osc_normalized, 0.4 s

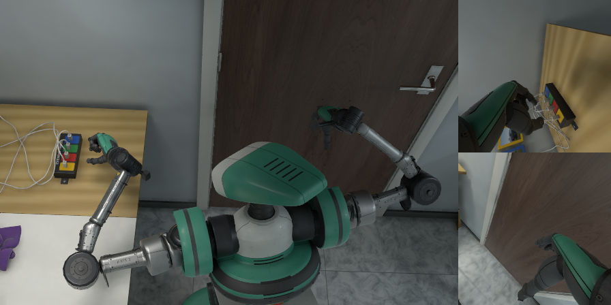R 397 -280 980, -1 1 -100, 100 0 -1, 96, tips 15 -12 123, 21 106 124, 4 106 125, -13 107 122, -28 104 102. L 507 446 907, 23 75 -62, -96 28 -2, 16, tips 15 -25 125, 16 -69 125, 6 -43 74, -10 -40 66, -21 -39 60. Base. Camera -551 363 2500, 51 -18 -84, -24 -97 6

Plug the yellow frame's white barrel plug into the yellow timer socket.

done
